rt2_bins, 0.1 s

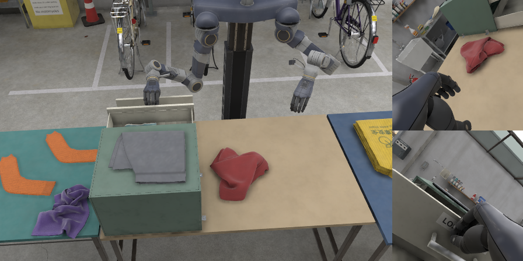R 433 -486 1056, 67 0 -74, 74 0 67, 0, tips 15 41 125, 21 51 126, 4 46 123, -13 51 122, -28 53 110. L 456 200 1042, 0 0 -100, -82 58 0, 59, tips 15 -10 124, 21 -84 125, 4 -84 126, -13 -85 122, -28 -87 110. Base. Camera 1724 -346 2181, -70 3 -71, 6 100 -2

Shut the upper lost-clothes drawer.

0 137 128 128 128 128 128 254 128 128 128 128 128 128 128 128 128 128 128 128 128 128 128 128 128 128 128 128 128 97 128 128 128 128 128 128 128 128 128 128 128 128 128 128 128 128 128 128
